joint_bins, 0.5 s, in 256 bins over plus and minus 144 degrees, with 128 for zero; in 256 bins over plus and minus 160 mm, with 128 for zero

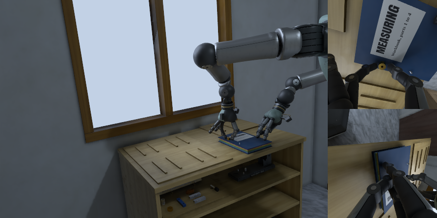R joints 67 -2 -101 83 -42 0 54, 340 271 38, -26 61 -75, -30 69 66, 0, tips 0 27 136, 23 9 155, 0 35 155, -23 10 155. L joints 84 82 -108 115 -68 -11 157, 368 440 44, 0 0 -100, -81 -59 0, 22, tips 0 21 145, 23 -102 129, 0 -19 146, -23 -103 129. Torso joints 748. Base. Camera -843 782 495, 98 -2 -22, -4 -99 -10

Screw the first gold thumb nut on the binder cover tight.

128 128 128 128 128 128 128 0 128 128 128 128 127 128 128 128 129 128 128 128 128 128 128 128 128 128 129 44 128 128 128 128 128 128 128 128 128 128 128 128 128 128 128 128
